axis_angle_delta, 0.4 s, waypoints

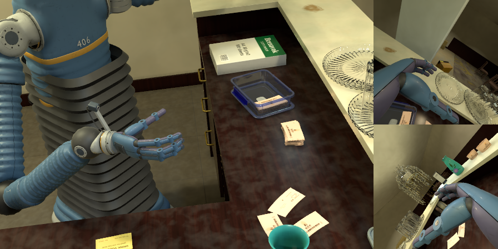R 777 -244 1076, 49 85 17, 86 -50 2, 116, tips 15 -27 139, 23 111 142, 6 111 142, -11 111 137. L 669 364 1205, 92 -18 -34, -14 -98 13, 116, tips 15 27 139, 23 -111 142, 6 -111 142, -11 -111 137. Camera 1545 -929 1755, -60 58 -55, 74 66 -11

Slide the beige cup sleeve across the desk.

right position: 0.0 0.0 0.0
left position: 0.0 0.0 3.5; rotation: 0.03 -0.07 1.00 0.1
